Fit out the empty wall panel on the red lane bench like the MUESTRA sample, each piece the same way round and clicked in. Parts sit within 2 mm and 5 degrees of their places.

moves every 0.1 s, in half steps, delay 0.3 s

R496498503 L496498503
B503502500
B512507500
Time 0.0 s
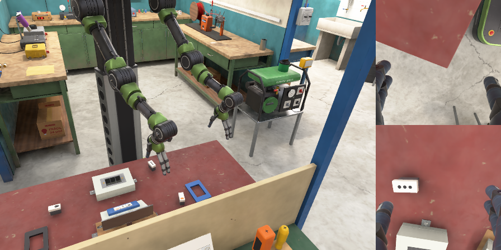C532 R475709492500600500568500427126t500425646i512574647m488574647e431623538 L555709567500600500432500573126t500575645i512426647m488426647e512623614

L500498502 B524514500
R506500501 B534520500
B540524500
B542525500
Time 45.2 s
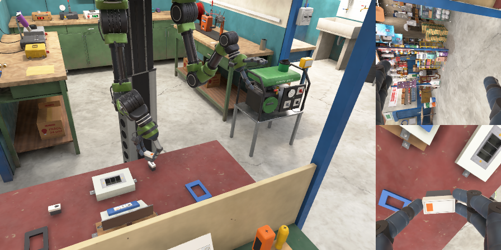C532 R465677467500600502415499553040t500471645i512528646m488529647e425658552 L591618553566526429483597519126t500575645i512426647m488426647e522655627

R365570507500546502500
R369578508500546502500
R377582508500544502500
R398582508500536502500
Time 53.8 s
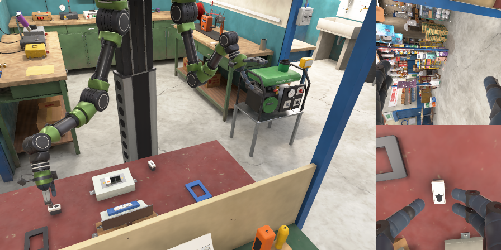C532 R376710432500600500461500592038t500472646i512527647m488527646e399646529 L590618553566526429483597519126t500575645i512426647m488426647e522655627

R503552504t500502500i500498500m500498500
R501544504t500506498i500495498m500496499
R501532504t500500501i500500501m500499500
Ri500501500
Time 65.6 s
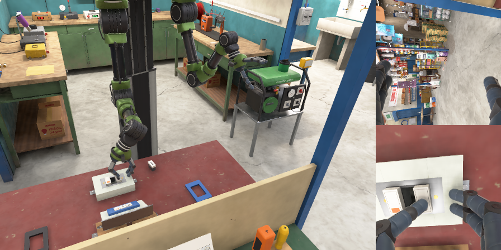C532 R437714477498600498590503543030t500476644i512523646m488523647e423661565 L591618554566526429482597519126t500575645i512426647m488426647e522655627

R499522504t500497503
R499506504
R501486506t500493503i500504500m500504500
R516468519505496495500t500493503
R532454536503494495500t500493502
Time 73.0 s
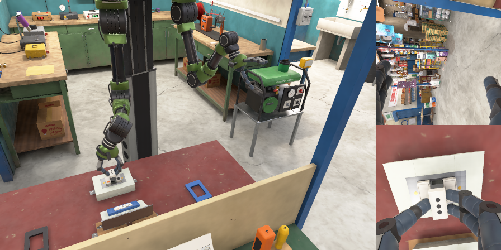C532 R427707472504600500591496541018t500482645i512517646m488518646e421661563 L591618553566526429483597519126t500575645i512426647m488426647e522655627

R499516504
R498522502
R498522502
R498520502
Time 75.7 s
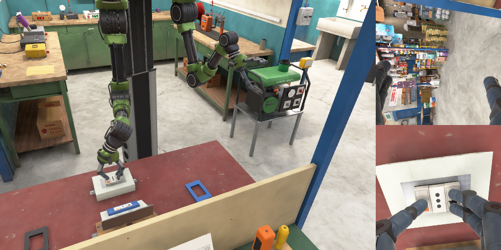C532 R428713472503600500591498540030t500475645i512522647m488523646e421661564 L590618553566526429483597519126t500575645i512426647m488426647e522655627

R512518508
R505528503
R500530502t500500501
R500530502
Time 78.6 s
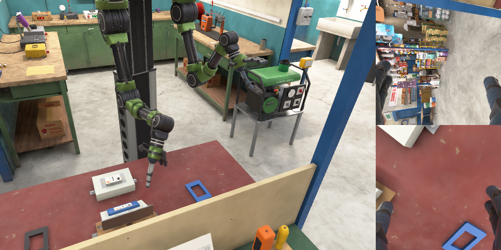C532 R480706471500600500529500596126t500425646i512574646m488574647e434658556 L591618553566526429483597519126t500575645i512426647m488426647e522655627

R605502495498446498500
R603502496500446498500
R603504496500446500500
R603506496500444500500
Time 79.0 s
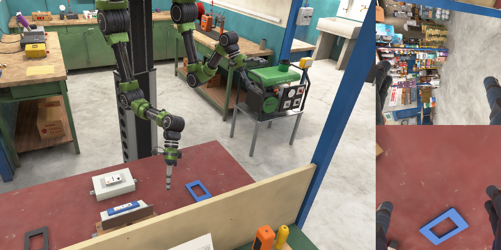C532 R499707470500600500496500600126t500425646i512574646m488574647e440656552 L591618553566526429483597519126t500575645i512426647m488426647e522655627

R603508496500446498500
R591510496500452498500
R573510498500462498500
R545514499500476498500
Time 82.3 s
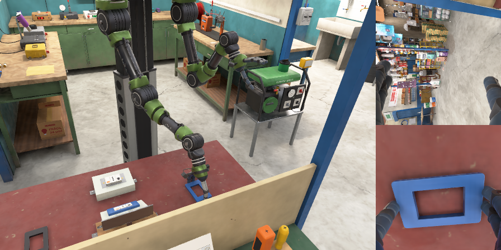C532 R524727468500600500451500587114t500436646i512567646m488567647e456646541 L591618553566526429483597519126t500575645i512426647m488426647e522655627

R498450502t500521503i500480503m500483503
Rt500520503i500482503m500484503
Rt500519503i500483503m500486503
Rt500518503
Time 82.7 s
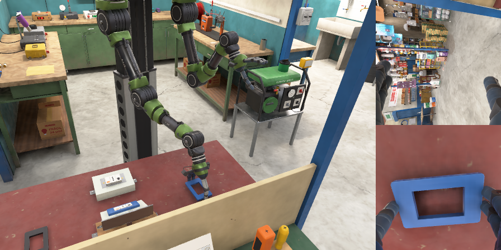C532 R524721468500600500451500587114t500435646i512566646m488567647e454647543 L591618553566526429482597519126t500575645i512426647m488426647e522655627

Ri500484503
Rm500487503
R496494501
R484474501500506500500
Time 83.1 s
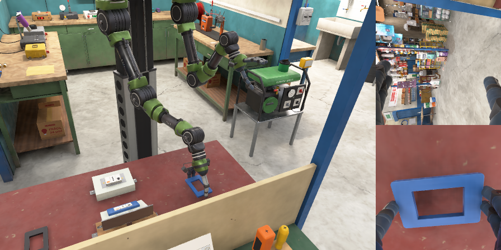C532 R524719468500600500451500587115t500435646i512566646m488567647e454648543 L591618553566526429482597519126t500575645i512426647m488426647e522655627

R468454502500516500500
R444436503500528498500
R419432504500538500500
R403436505500546500500
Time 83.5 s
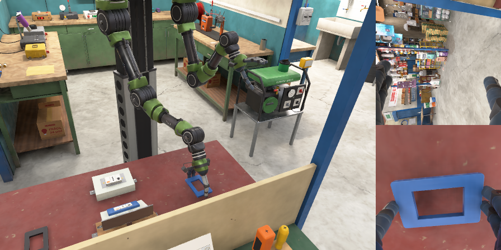C532 R523717468500600500452500588115t500435646i512566646m488567647e453649544 L591618553566526429482597519126t500575645i512426647m488426647e522655627

R395444505500550500500
R393456505500552500500
R391464505502552500500
R391472505502552502500
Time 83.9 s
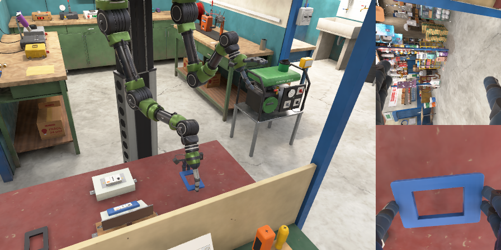C532 R512707469501600500470500596115t500435646i512566646m488567647e445653549 L591618553566526429483597519126t500575645i512426647m488426647e522655627

R391476505502552502500
R393480505500552502500
R393484505500550500500
R393488505500550500500
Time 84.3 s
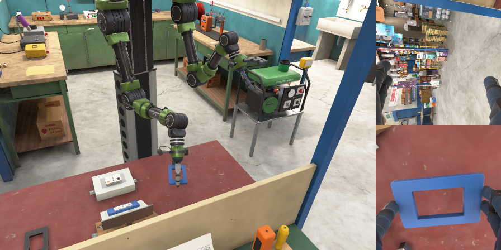C532 R493701469501600500501500600115t500435646i512566646m488567647e438656553 L591618553566526429483597519126t500575645i512426647m488426647e522655627

R393490505500550500500
R393494505500552502500
R393496505500552502500
R393500505500552502500
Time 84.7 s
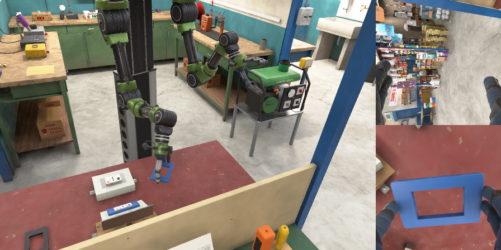C532 R479699470502600500525500597115t500435646i512566646m488567647e432659557 L591618553566526429483597519126t500575645i512426647m488426647e522655627

R393502505500550500500
R393506507500550500500
R393510507500550500500
R393514505500552500500
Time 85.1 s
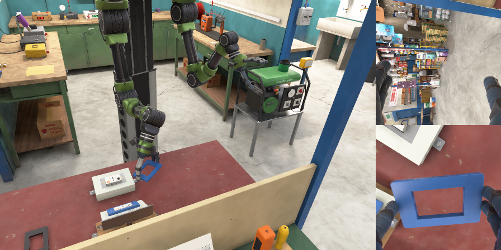C532 R463699470502600500550499586115t500435646i512566646m488567647e428660560 L591618553566526429483597519126t500575645i512426647m488426647e522655627

R393518505500552502500
R393526505500552502500
R397534506500550502500
R409542506500544500500
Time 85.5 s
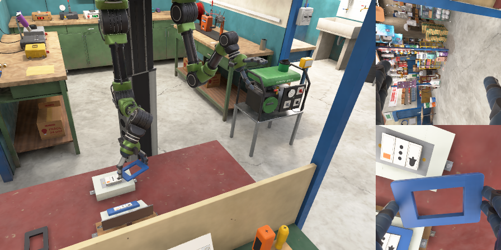C532 R446701471502600499572499570115t500435646i512566646m488567647e424660562 L591618553566526429483597519126t500575645i512426647m488426647e522655627

R428544506500534500500
R452540505500522500500
R474532503
R490520502
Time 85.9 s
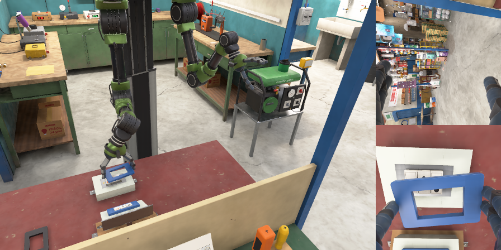C532 R431706471502600499587499549115t500435646i512566646m488567647e422661563 L591618553566526429483597519126t500575645i512426647m488426647e522655627

hold
hold
hold
hold
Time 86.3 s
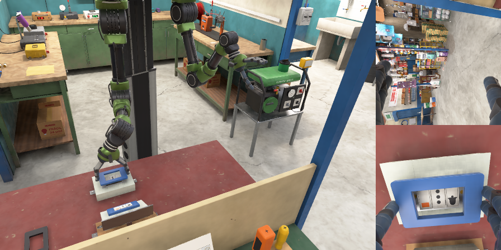C532 R427712472502600499590499543115t500435646i512566646m488567647e421661564 L591618553566526429483597519126t500575645i512426647m488426647e522655627

hold
hold
Rt500519503i500483503m500487502
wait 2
R499502504
R497506505
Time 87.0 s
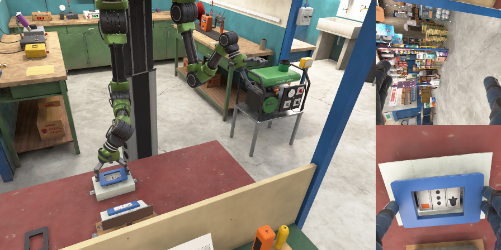C532 R427712472502600499590499543115t500435646i512566646m488567647e421661564 L591618553566526429483597519126t500575645i512426647m488426647e522655627

R497510505t500517503i500484503m500488503
R498510502
R498510502
R500510502
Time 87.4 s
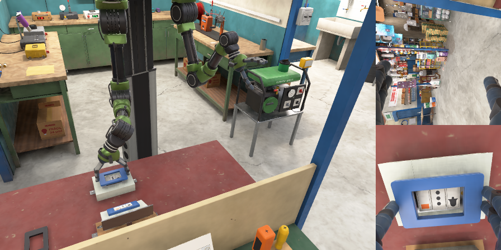C532 R426713472502600499590499543115t500435646i512566646m488567647e421661564 L591618553566526429483597519126t500575645i512426647m488426647e522655627

R500510502
R500510502
R498506502498500500500
hold
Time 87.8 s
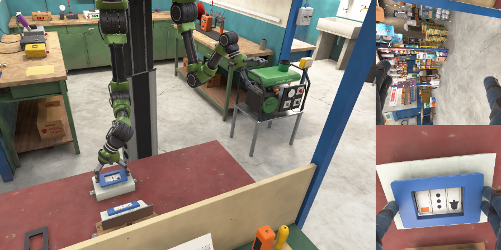C532 R427714472502600499590499543115t500435646i512566646m488567647e421661564 L591618553566526429483597519126t500575645i512426647m488426647e522655627

R498500502
hold
hold
R500500502
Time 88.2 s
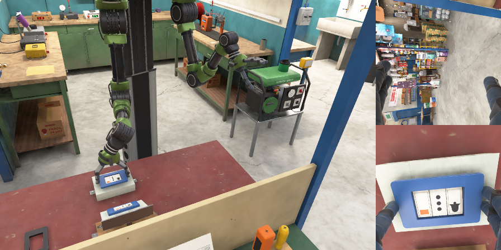C532 R426715472501600499590499543115t500435646i512566646m488567647e421661564 L591618553566526429483597519126t500575645i512426647m488426647e522655627

R500502502t500514502i500487502m500491502
Rt500505501i500496501m500497501
R498502502t500499500i500501500m500501500
Rt500498500i500502500m500502500
Rt500497500i500503500m500503500
Rt500496500i500504500m500504500
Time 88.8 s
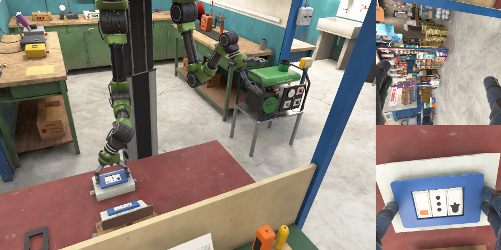C532 R427716472501600499590499543116t500434645i512567646m488567647e421661564 L591618553566526429483597519126t500575645i512426647m488426647e522655627

Rt500494500
Rm500501500
hold
hold
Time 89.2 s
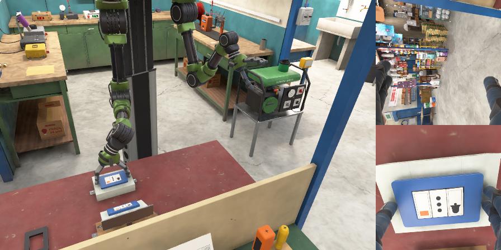C532 R426716472501600499590499543126t500429645i512572646m488572647e421661564 L591618553566526429483597519126t500575645i512426647m488426647e522655627

R500496502i500500501
R500488500502500502500
R502478500t500505500i500494500m500496500
R502476500t500513500i500488500m500488500
R502480502500500502500t500512500i500489500m500488500
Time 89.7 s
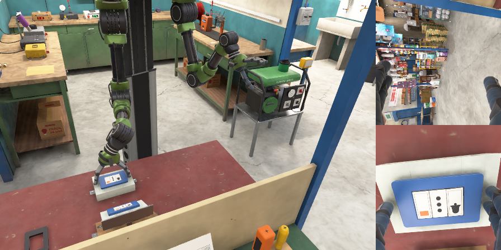C532 R426715472501600499590499543126t500426645i512573647m488572647e421661564 L591618553566526429483597519126t500575645i512426647m488426647e522655627

R500488502t500512500i500489500m500489500
Rt500503500i500498500m500499500
Rt500516501i500488501m500489501
Rt500505500i500496500m500496500
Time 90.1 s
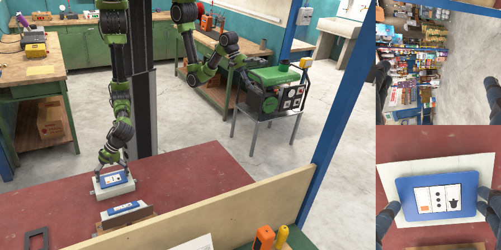C532 R427713472500600500590500543103t500440645i512560647m488559647e421661563 L591618553566526429483597519126t500575645i512426647m488426647e522655627

Rt500504499
Rt500500499i500497499m500498499
Rt500504500i500498500m500498500
Rt500512500i500492500m500492500
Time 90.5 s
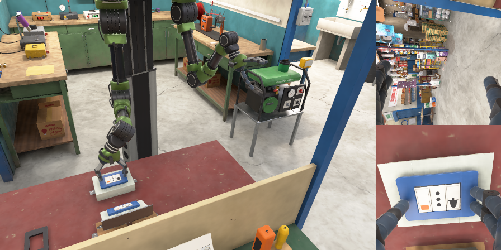C532 R427713472500600500590500543088t500448645i512553647m488553647e421661563 L591618553566526429483597519126t500575645i512426647m488426647e522655627

Rt500499500i500499500m500498500
Rt500496500
R498506502t500494500
R498514502
R498522502
